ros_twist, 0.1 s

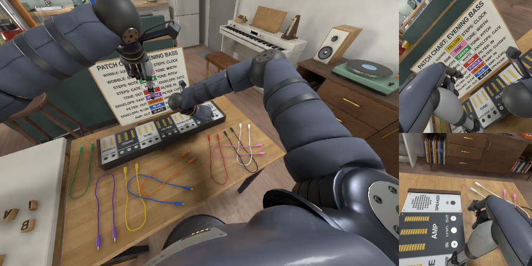R 586 -236 108, 38 -13 -91, -32 -95 0, 71, tips 15 -12 123, 16 105 124, 7 44 75, -10 40 66, -21 39 60. L 566 -27 350, 0 1 -100, -100 1 0, 71, tips 15 12 123, 15 -104 124, 6 -43 74, -10 -40 66, -21 -39 60. Base. Camera 120 -29 604, 58 -24 -78, -38 -93 0

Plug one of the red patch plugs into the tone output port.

right_twist: {linear: {x: -0.127, y: 0.003, z: -0.141}, angular: {x: 0.00, y: 0.00, z: 0.00}}
right_gripper: {position: 0.055}
right_thumb: {thumb_x: 0.000, thumb_y: 0.023, thumb_z: 0.001}
right_index: {index_x: 0.000, index_y: -0.013, index_z: 0.001}
right_middle: {middle_x: 0.000, middle_y: 0.000, middle_z: 0.000}
right_ring: {ring_x: 0.000, ring_y: 0.000, ring_z: 0.000}
right_little: {little_x: 0.000, little_y: 0.000, little_z: 0.000}
left_twist: {linear: {x: -0.001, y: 0.199, z: -0.086}, angular: {x: 0.42, y: -0.02, z: -0.48}}
left_gripper: {position: 0.052}
left_thumb: {thumb_x: 0.000, thumb_y: -0.023, thumb_z: 0.001}
left_index: {index_x: 0.000, index_y: 0.012, index_z: -0.016}
left_middle: {middle_x: 0.000, middle_y: 0.000, middle_z: 0.000}
left_ring: {ring_x: 0.000, ring_y: 0.000, ring_z: 0.000}
left_little: {little_x: 0.000, little_y: 0.000, little_z: 0.000}
cmd_vel: {linear: {x: 0.000, y: 0.000}, angular: {z: 0.00}}
